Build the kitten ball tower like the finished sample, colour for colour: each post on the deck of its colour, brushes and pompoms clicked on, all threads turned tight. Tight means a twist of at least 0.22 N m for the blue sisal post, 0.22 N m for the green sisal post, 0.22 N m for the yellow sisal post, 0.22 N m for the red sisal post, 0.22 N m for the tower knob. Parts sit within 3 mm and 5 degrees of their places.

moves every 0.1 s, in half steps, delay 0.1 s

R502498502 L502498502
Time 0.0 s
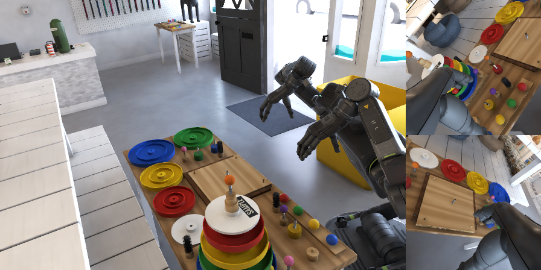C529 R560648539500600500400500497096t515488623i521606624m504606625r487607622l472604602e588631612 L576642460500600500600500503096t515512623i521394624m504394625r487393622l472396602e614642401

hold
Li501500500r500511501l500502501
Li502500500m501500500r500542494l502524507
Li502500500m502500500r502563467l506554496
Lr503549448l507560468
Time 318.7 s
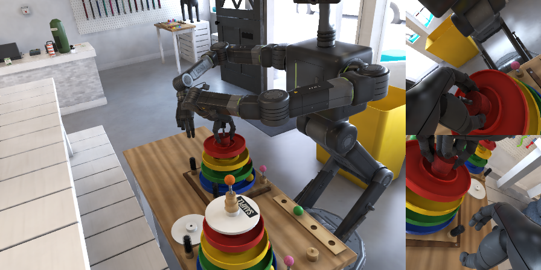C529 R468663553500600500502500400049t515515624i523579625m506579625r490541566l479539560e510601638 L503658525500600500413500450037t515480624i524428626m506427625r490457556l478458551e544607475

L502496500500498500500t499482496i499510498m500510497
L502496500500494500500t499492499i500505499m500504499
L502496500500480502500t500501500i500499500m499500500
L502496500500462502500m500499500
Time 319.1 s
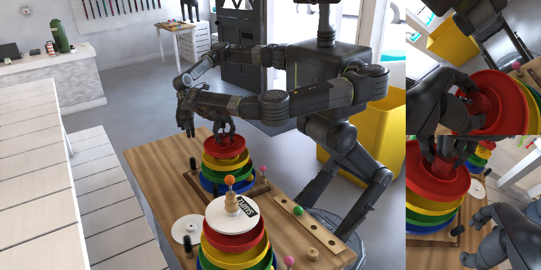C529 R468663554500600500502500400049t515515624i523579625m506579625r490541566l479539560e510601638 L503658525500600500415501447038t515480625i524428626m507427626r490457556l478458551e544607475

L502498500500434500500t500501500i499498500m500499500e518504432
L502498500500412500500t500502500i500498500m500498500
L504498497500394500500t501504500i500496500m500496500
L504496499500388500500t500504500i500496500r500502504l501502504e545492400
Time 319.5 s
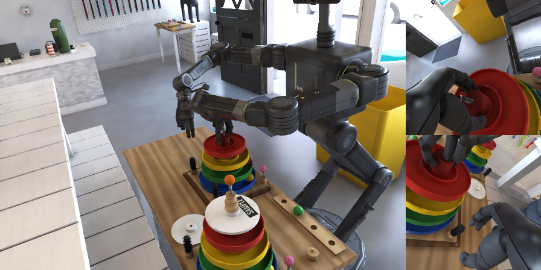C529 R468663554500600500502500400049t515515624i523579625m506579625r490541566l479539560e510601638 L503658525500600500450499413043t515483625i524425626m506424626r490457556l478458551e547608462

L504496499502390502500t500502500r500501503l500501503
L504496501502398502500r500502506l501502506e538448432
L502498502500408502500t500499500r500501504l500501503
L502498500500418500500r500500504l500500503
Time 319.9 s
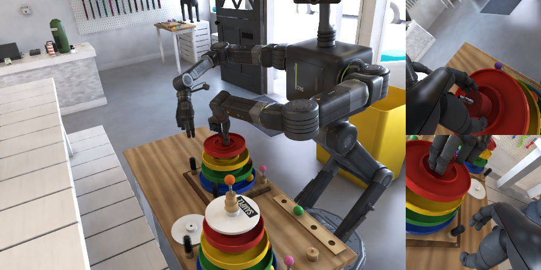C529 R468663553500600500502500400049t515515624i523579625m506579625r490541566l479539560e510601638 L503658525499600499530499405049t515485625i524422626m506422626r490459562l478461556e557599443

L504498501502428500500r500500502l500500502
L504498499502428500500r500500502e504462499
L504498499502428500500r500500502l501500501e498508502
L502498500500426500500r500500502l501500501e496556499
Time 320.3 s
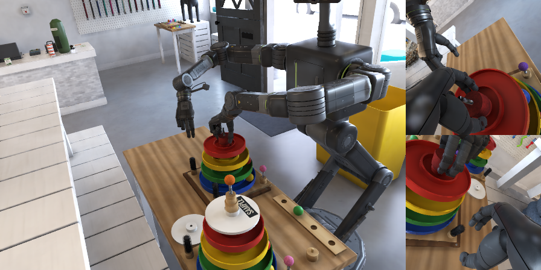C529 R468663554500600500502500400049t515515624i523579625m506579625r490541566l479539560e510601638 L503658526500600499572499431048t515485625i524422626m506422626r490459565l478461558e558593441

L500496500500430502500r500501501e490562510
L500496500500440502500r500501501
L500496500500460502500
hold
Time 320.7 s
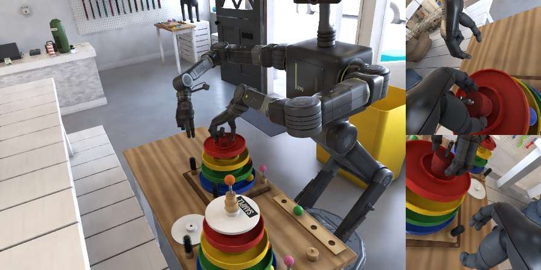C529 R468663553500600500503500400049t515515624i523579625m506579625r490541566l479539560e510601638 L503658526500600500593500463048t515485625i524422626m506422626r490460566l479461559e557601443

hold
L502496498500500500500
hold
Lt500497500i500503500m500504500
L502498500500502500500t500495500i500506500m500506500
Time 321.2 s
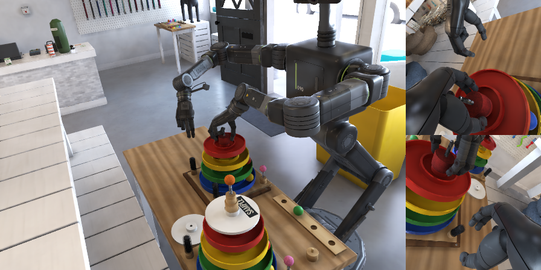C529 R468663553500600500502500400049t515515624i523579625m506579625r490541566l479539560e510601638 L503658526500600500595500468048t515485625i524422626m506422626r490460566l479461559e556601444

L504498499500504500500t500495500m500506500
L504498499500504500500t499500500i500506500m500506500
L502498500500506500500t500499499i500501499m500502499
L502498500500516500500t501484497i499508498m500508497r500500498l500500499
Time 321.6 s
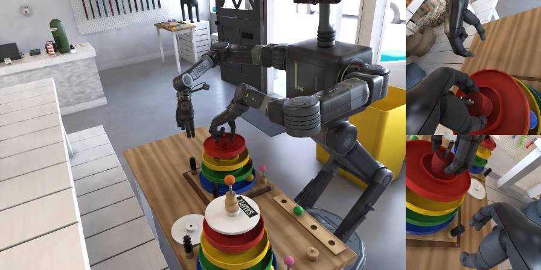C529 R468663554500600500502500400049t515515624i523579625m506579625r490541566l479539560e510601638 L503658526500600500594500465041t515483625i524427626m506427626r490460566l479461559e556601444

L504498497500528500500t502468491i498514496m499514494r500500497l500500497
L504498497500548500500t503460486i498519495m499518493r500500497
L504498497500564500500m500518493r500500497l501500497
L502496498500568500500i498519495m500519493r500500497
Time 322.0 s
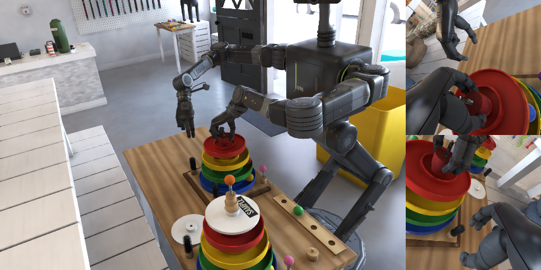C529 R468663553500600500502500400049t515515624i523579625m506579625r490541566l479539560e510601638 L503658526500600499582500443035t517479624i524429625m505429625r490460563l479461556e559601441

L502494498502564500500t501463486r500500497l501499498
L502496498502558500500t500463486r500500497l500500498
L504496499500556502500
L504496499498556502500t498463486i497520494r500499497l500500498
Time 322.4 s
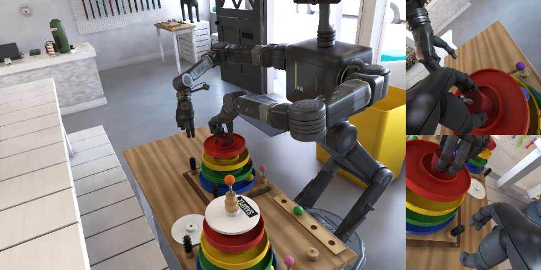C529 R468663553500600500502500400049t515515624i523579625m506579625r490541566l479539560e510601638 L503658525500600500551500414034t520478624i524429625m505429625r491460559l479460554e559604440

L504494499500554500500
L504494499500542500500t496464486l500499499
L504494499500528500500t495464486r499499499l500499499e490506514
L504498499500488500500
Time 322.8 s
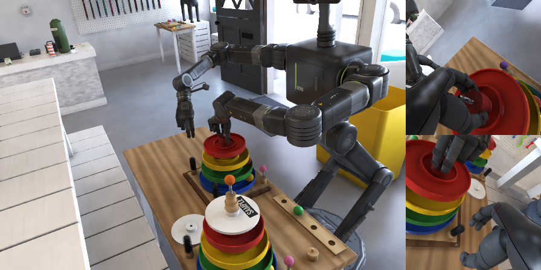C529 R468663554500600500502500400049t515515624i523579625m506579625r490541566l479539560e510601638 L503658525500600500524500403034t521478624i523429625m504430625r491459557l479460552e558608443

Lt493464486r499499499l500499499
hold
hold
Lt495464486r500498499
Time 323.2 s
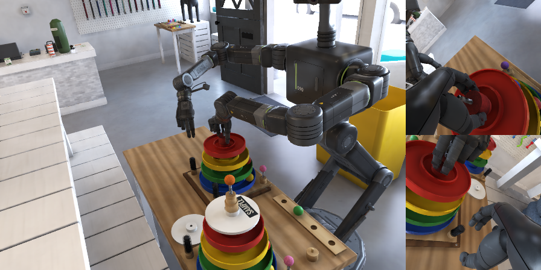C529 R468663554500600500502500400049t515515624i523579625m506579625r490541566l479539560e510601638 L503658525500600501529501404034t518478624i524429625m504429625r490458556l478458551e558607442

Lt497481495i499510498m501510497r500499500
L502496498t500499500i500500501m500501500r500501500
L502496498498502500500t500501500i500499500m500499500
Lt500501500i500499500m500499500
Lt499501500i500499500m500498500
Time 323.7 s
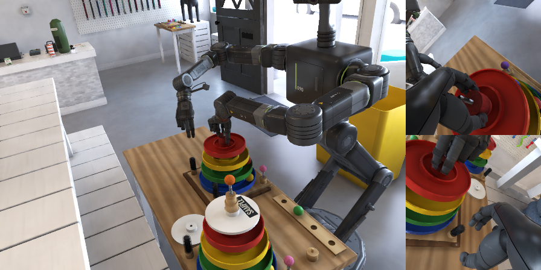C529 R468663554500600500502500400049t515515624i523579625m506579625r490541566l479539560e510602638 L503658525500600500529500404039t519481624i524427626m504427625r490459556l478458551e558606442

Lt499502500i500498500m500498500
L502488500t498506500i499493500m501493500r500501502l501502502
L502472500t498505500i499493499m501494500r500501506l501502505
L502444500500502500500t498503500i500497500m501497500r500501505l500501504
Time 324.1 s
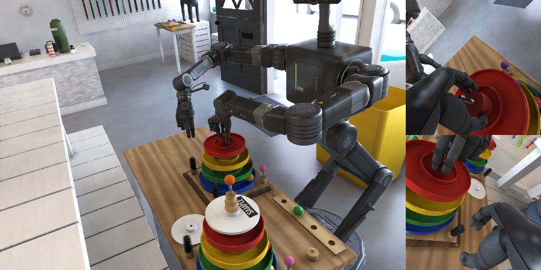C529 R468663553500600500502500400049t515515624i523579625m506579625r490541566l479539560e510601638 L503657525500600500529500404048t517485624i524422626m505422625r490460557l479460552e558606442

L504412499t498500500i500501500m501500500l500501503
L518404485500504500500r500500502l500500502
L545428459500508500500r500500502
L567476435500510500500r500500502l501500502e552492438
